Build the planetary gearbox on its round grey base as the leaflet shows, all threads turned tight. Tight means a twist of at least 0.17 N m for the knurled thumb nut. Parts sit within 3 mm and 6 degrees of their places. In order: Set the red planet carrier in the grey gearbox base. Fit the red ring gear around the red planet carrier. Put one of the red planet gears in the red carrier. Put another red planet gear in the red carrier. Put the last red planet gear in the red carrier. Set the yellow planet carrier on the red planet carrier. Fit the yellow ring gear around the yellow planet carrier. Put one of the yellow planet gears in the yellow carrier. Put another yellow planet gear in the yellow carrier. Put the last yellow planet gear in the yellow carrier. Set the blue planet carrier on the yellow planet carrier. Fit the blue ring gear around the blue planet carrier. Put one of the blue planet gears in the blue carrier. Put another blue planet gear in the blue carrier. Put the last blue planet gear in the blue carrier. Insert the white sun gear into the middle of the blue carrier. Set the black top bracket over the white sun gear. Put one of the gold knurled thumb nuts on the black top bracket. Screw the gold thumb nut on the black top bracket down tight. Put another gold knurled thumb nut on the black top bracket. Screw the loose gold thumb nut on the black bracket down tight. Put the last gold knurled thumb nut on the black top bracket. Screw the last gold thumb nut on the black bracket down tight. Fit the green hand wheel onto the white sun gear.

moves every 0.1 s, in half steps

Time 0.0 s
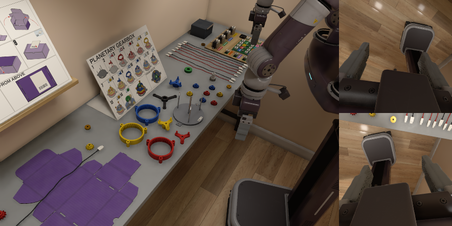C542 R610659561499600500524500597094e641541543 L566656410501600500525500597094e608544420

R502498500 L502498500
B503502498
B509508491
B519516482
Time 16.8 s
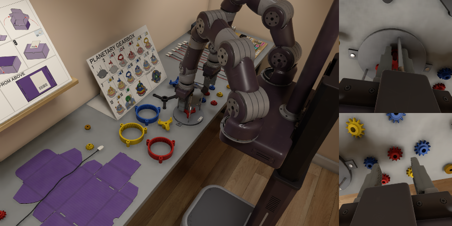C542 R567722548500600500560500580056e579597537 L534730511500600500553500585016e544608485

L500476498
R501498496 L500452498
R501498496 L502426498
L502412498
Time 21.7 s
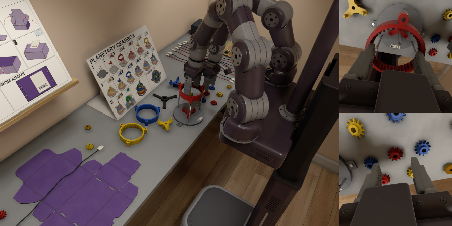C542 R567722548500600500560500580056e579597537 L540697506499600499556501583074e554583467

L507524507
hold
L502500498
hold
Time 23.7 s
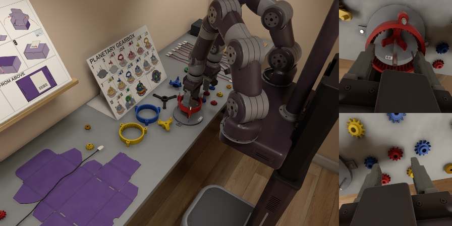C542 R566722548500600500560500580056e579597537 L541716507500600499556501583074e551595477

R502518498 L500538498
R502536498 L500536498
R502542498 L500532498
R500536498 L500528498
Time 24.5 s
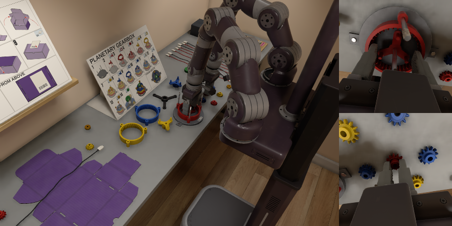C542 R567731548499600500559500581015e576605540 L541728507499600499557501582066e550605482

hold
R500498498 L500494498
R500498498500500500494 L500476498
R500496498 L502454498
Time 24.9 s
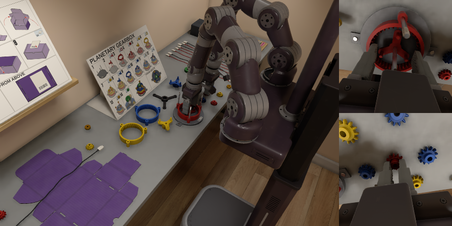C542 R567731548500600500559500581015e576605540 L541724507499600499557501582066e550603482

R499478496 L502428498
R493456491 L501414496500500498500
R476438470 L499406494500498498500
R460430447 L496406487
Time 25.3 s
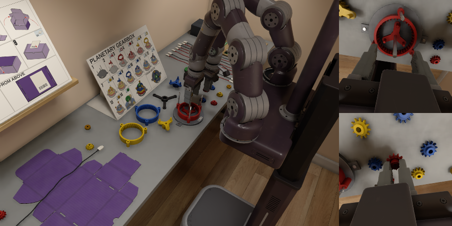C542 R564722544499600500559500581015e577598536 L541707507499600500556500583066e552591474

R444426433500498498500 L476424456500490500500
R437424423 L455442422500480500528
R433424421498498500500 L441462398498474500500
R431424421498496500500 L434470389498472500500
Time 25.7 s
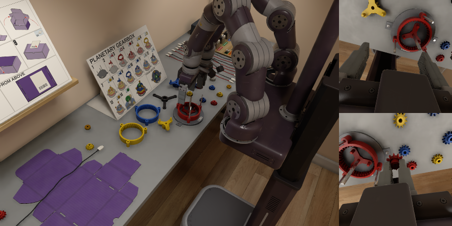C542 R550706529500600501558499582015e578587520 L531696491500600500544500590094e551581460

R428430418 L433474384498470500500
R430446416 L434474387498470500500
R439482424498498502500 L438474391498472502500
R452518442 L444478402498474502500
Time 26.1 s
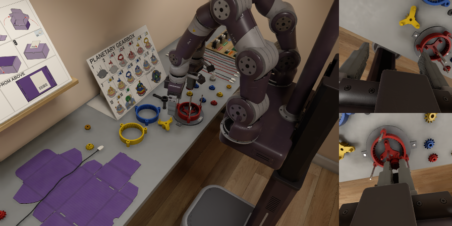C542 R538698515500600501557499582015e577583508 L519691471500600501527499596094e547575445

R471546467 L457482423498480502500e488484462
R490558488 L470486445498486502500
R500560498 L484492471498492502500
R504550501
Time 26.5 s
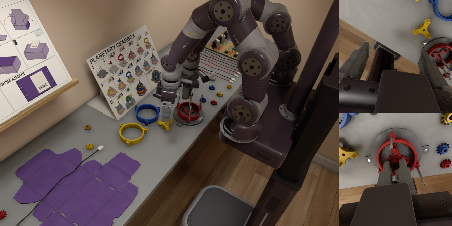C542 R534709511500600500556500583015e568591507 L512689460500600501517499599094e545573438

R504528501
hold
hold
hold
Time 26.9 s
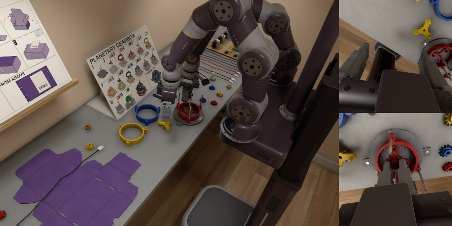C542 R534713511500600500556500583015e566593507 L512689459500600500517500599094e545573438

R500516498
R500534498500502500500
R500544498
R500542498502502500500
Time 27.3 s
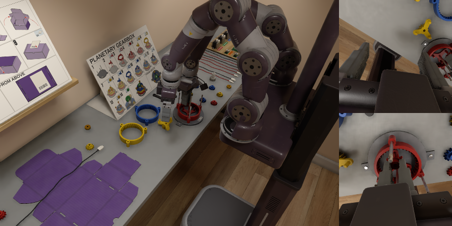C542 R534720510500600500557500582015e563598507 L512689460500600500517500599094e545573438

R500532498502502500500
R502522498
R502514500
R502512500
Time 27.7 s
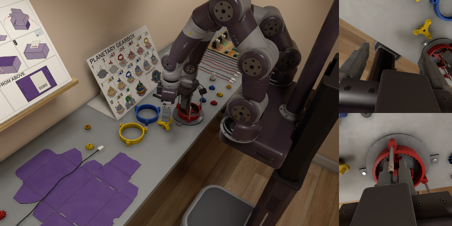C542 R534725510500600501558499582015e560602507 L512689459500600500517500599094e545573438

R502508500
hold
hold
hold
R504504501500496500500
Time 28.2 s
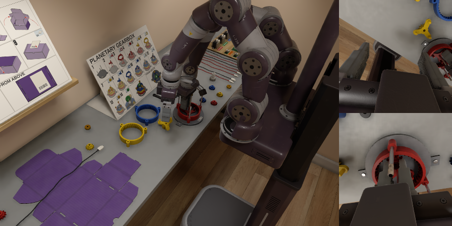C542 R534725510500600501558499582015e560603507 L512689459500600500517500599094e545573438

R504508501498492500510
R504506501498494500508
R502502500
hold
R502496500
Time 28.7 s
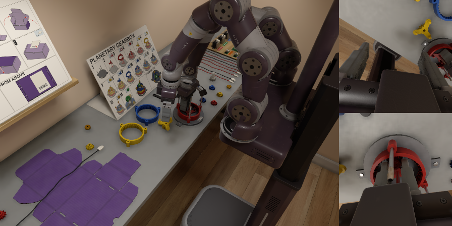C542 R534727510501600500555500584023e559605507 L512689459500600500517500599094e545573438

R502478500
R502456500
R502432500
R502420500
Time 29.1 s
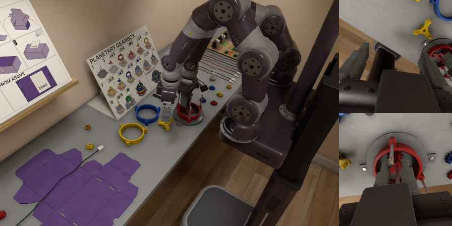C542 R534719510500600500555500584023e563598507 L512689459500600500517500599094e545573438

R504412501
R508414503
R536436518500502500500
R566458534500504500533
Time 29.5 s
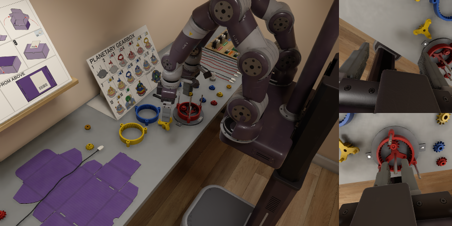C542 R535704511500600500555500584023e573586507 L512689459500600500517500599094e545573438

R594486549500504498500
R605508555500504498500
R605534555500506500500
R596552549500506500500
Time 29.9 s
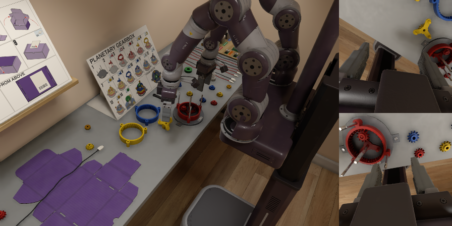C542 R556704522499600499558501581056e582582514 L512689460500600500517500599094e545573438

R577572538500506498500
R557580527
R536570518
R524552512502502500500e492548523 Le500498500
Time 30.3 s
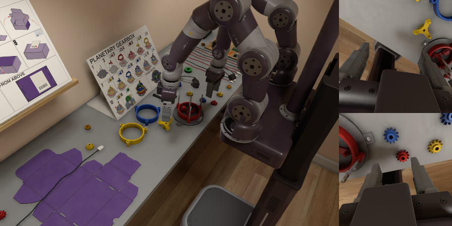C542 R567717529500600499560500580056e577592524 L512689460500600500517500599094e545573438

R516528504e502528510
Re504508503
hold
hold
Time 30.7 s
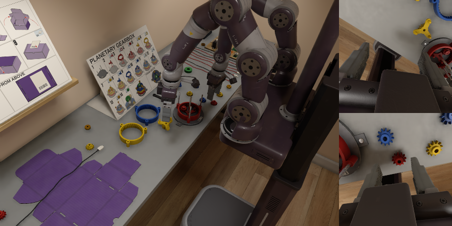C542 R570722530500600500561500579056e578596525 L512689459500600500517500599094e545573438

R508520503500500500474e506522503 Le500498500
R514540504500502500500e492538515
R512544502e481542521
R506536499e475536516
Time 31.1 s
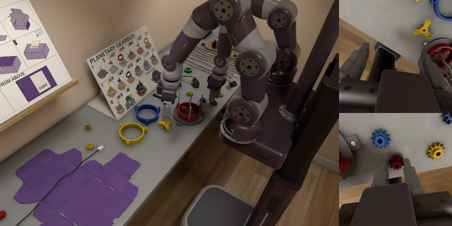C542 R571728530500600500562500579030e576602528 L512689460500600500517500599094e544573439

R502522498e488522510
R502506498500500500479e497508504
Re500500502
hold
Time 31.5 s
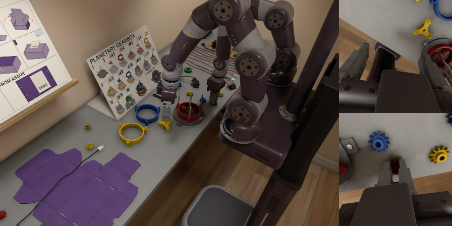C542 R571731530500600500562500579016e574604529 L512689460500600500517500599094e545573439

hold
R502496500
R502476500
R500450498500496500500
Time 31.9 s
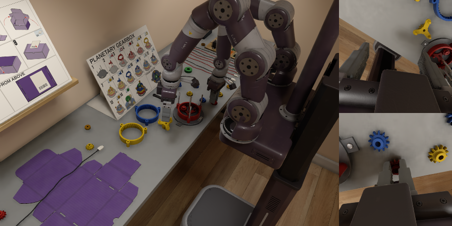C542 R571730531500600500562500579016e575603528 L512689460500600500517500599094e544573439

R486422488500476500500e521428469 Le500502500
R469404475500452500500e530416448
R453398462498430500500
R443402453498416498500
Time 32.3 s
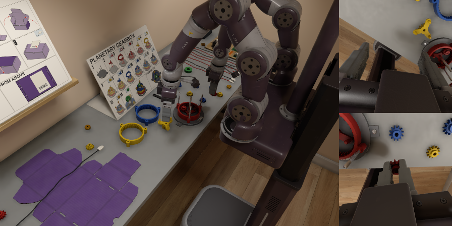C542 R566712526500600500535500593016e582587519 L512689460500600500517500599094e544573439

R430418443498410498500
R423440437498410500500
R421470437498418500500
R430500445498432500500
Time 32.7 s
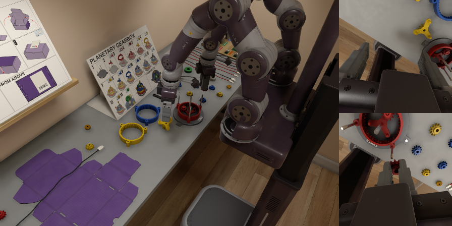C542 R551699514501600501475500597016e583581508 L512689459500600500517500599094e544573439

R455534465498456502500
R482560485
R499572496
R502572498
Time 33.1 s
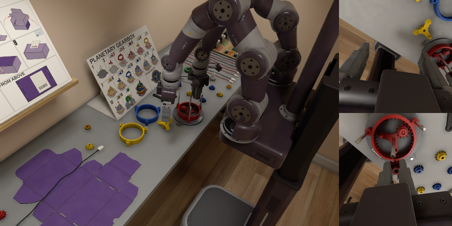C542 R545707510501600500457500590016e573589506 L512689459500600500517500599094e544573439

R504564499
R504552501
R502530500
hold
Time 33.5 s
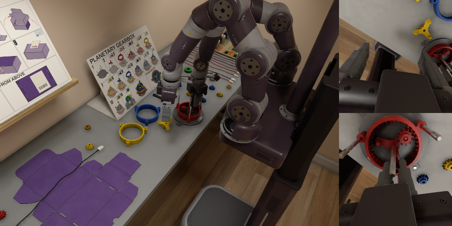C542 R545720510501600500457500590016e567597507 L512689459500600500517500599094e544573439

hold
hold
R502504500500506500500
R500512502500512500500
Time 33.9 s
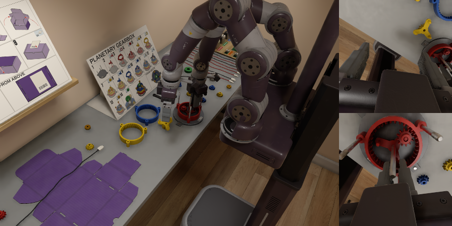C542 R545720510500600500457500590016e567597507 L512689459500600500517500599094e544573439

R500516502500512502500
R500514500
R502514500
R502514500
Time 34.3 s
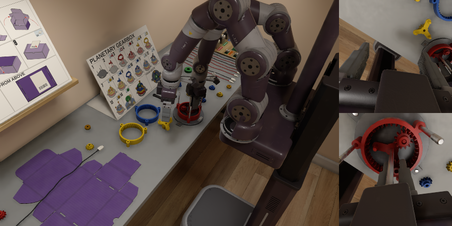C542 R544724510500600500463500593016e565600507 L512689460500600500517500599094e544573439

R502508500
hold
hold
R502506498500492498500
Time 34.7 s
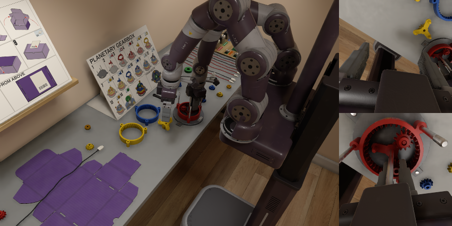C542 R544725510500600500463500593016e564601508 L512689459500600500517500599094e544573439

R503510496500486498510
R503508496500490500507
hold
hold
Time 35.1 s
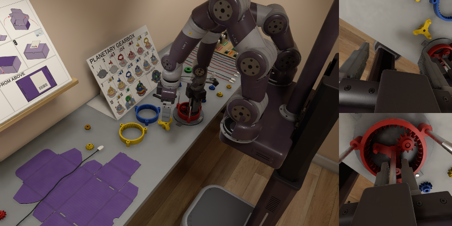C542 R544727509500600500457500590023e563603507 L512689459500600500517500599094e544573439

R502494500
R502476500
R502452500
R502428500
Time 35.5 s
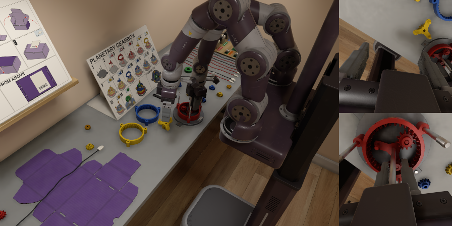C542 R544722510500600500457500590023e566599507 L512689460500600500517500599094e544573439

R502412500
R504404503500502500500
R509406509500508500500
R529422537500536498500
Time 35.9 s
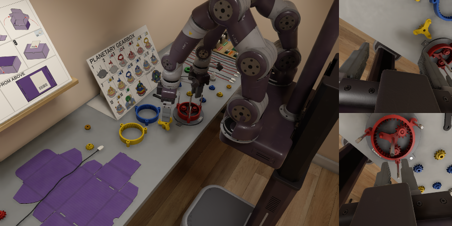C542 R545706510499600500458500591023e578585506 L512689459500600500517500599094e544573439

R552440569500568498500
R565454589500586498500
R570462596500592498500
R569468594502590498500
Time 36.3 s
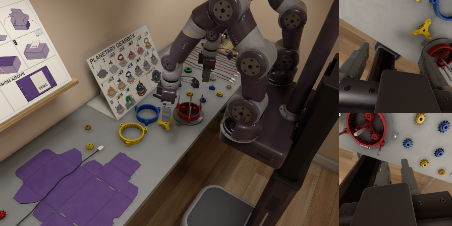C542 R557693527500600499512501599023e591577513 L512689460500600500517500599094e544573439

R564470583502584498500
R551476564502566498500
R535484546502546498500
R520492525503526496500
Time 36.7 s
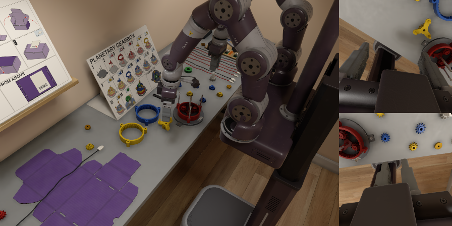C542 R567688541499600499557501582023e599574518 L512689460500600500517500599094e544573439

hold
hold
R502498498500500500500
hold
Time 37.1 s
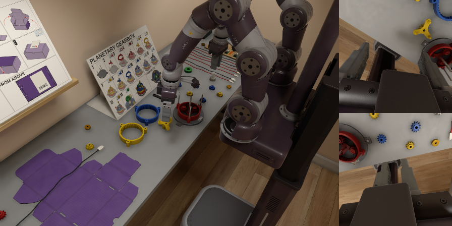C542 R568688542501600500560500580023e599574518 L512689460500600500517500599094e544573439

hold
hold
B501504500
B501511500
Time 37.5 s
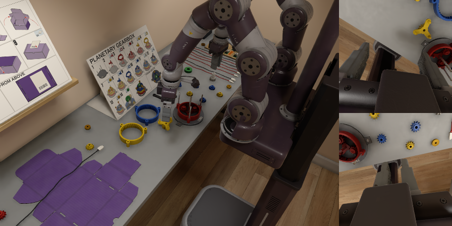C542 R568688542500600500560500580023e599574518 L512689460500600500517500599094e544573438

B502520500
B503529500
B505537500
B506545501
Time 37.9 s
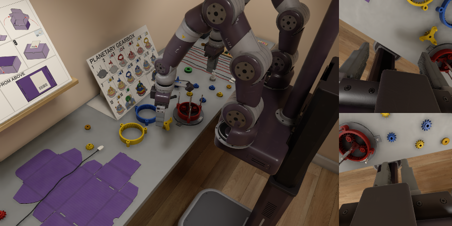C542 R561688534500600500560500580023e592574510 L505689451500600500517500599094e537573430

B506550501
B507556500
B507562500
B508567500
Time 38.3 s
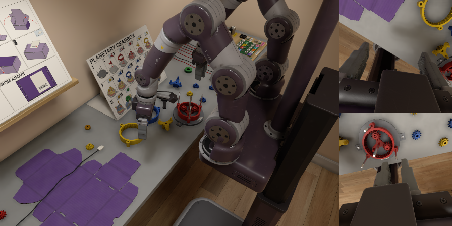C542 R545688517500600500560500580023e576574493 L489689434500600500516500599094e521573413

B508570501
B509572501
B509574501
B509573500
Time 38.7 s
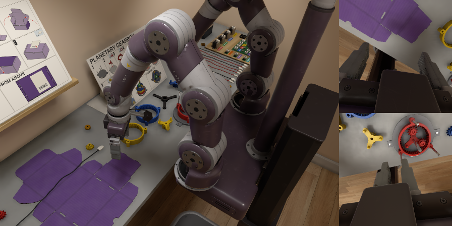C542 R527688496501600500560500580023e557574470 L472689414500600500516500599094e502573390

B509574500
B508570501
B508569501
B508565500
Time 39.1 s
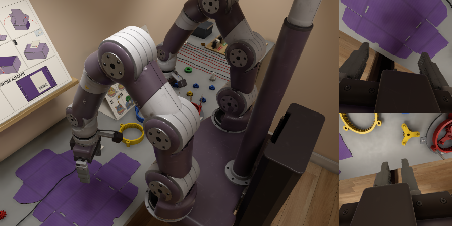C542 R507688474501600500560500580023e537574448 L452689391500600500516500599094e482573368

B508561500
B507556501
B506549501
B505542500
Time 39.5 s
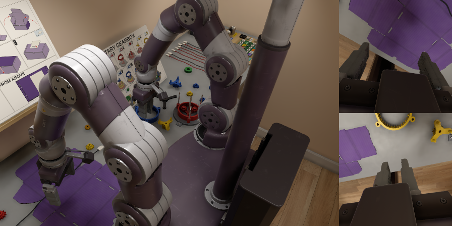C542 R489688453501600500560500580023e521574430 L433689370500600500516500599094e466573350

B504533500
B503526500
B502517500
R504500503 B501509500
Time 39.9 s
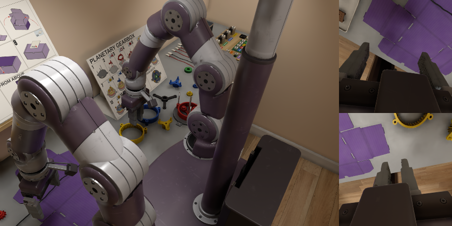C542 R481688444501600500560500580023e513574421 L426689362500600500516500599094e459573341

hold
hold
hold
hold
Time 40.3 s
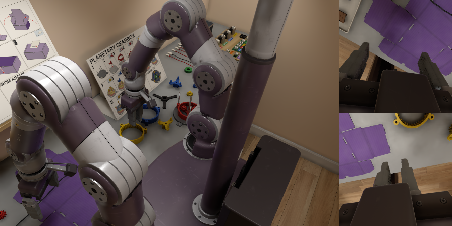C542 R481688444501600500560500580023e513574421 L426689361500600500516500599094e458573341

hold
hold
hold
hold
